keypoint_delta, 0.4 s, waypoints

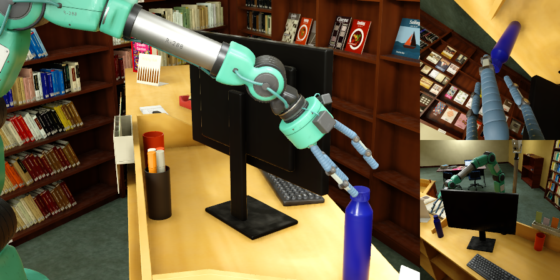R 301 448 1122, 66 75 1, -75 66 -1, 77. Camera 723, -1 30 95, 100 3 0

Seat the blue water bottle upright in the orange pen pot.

R516524501470525499530473500
